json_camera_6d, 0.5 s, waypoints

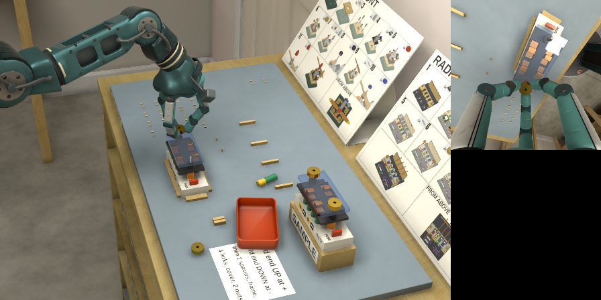R -94 -47 1374, -4 80 60, -98 9 -18, 18, tips 0 -18 152, 15 9 152, -14 8 152. Base. Camera 1737, 2 -80 -61
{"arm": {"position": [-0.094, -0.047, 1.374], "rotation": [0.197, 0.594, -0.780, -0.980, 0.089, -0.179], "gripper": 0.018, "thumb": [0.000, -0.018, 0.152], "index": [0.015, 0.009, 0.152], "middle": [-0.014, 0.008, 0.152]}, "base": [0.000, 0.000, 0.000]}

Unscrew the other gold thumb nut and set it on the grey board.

{"arm": {"position": [-0.093, -0.048, 1.374], "rotation": [0.410, 0.558, -0.722, -0.912, 0.231, -0.339], "gripper": 0.003, "thumb": [0.000, -0.008, 0.148], "index": [0.003, 0.002, 0.146], "middle": [-0.002, 0.002, 0.145]}, "base": [0.000, 0.000, 0.000]}
